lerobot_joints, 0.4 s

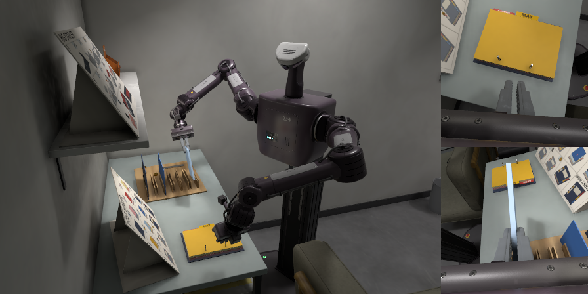R joints 39 128 -71 115 -24 60 51, 303 -425 230, 30 70 -65, 86 -49 -13, 8. L joints 95 34 -111 80 -54 34 -144, 531 81 121, -15 -50 -85, -96 29 0, 7. Torso joints 741. Base. Camera 1115 687 834, -63 -67 -40, -73 69 0
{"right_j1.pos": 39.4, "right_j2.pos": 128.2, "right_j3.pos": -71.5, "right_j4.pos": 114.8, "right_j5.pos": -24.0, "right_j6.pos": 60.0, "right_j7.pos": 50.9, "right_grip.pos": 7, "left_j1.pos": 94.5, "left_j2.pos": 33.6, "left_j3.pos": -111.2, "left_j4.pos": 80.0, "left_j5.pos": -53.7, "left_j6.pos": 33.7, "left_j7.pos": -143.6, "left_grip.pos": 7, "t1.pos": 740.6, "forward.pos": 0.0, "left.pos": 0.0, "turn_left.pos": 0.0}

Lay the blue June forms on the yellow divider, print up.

{"right_j1.pos": 50.3, "right_j2.pos": 118.8, "right_j3.pos": -77.7, "right_j4.pos": 120.9, "right_j5.pos": -20.9, "right_j6.pos": 49.6, "right_j7.pos": 74.3, "right_grip.pos": 0, "left_j1.pos": 94.5, "left_j2.pos": 33.7, "left_j3.pos": -111.2, "left_j4.pos": 80.1, "left_j5.pos": -53.7, "left_j6.pos": 33.7, "left_j7.pos": -143.6, "left_grip.pos": 8, "t1.pos": 740.7, "forward.pos": -0.1, "left.pos": -0.1, "turn_left.pos": 0.0}
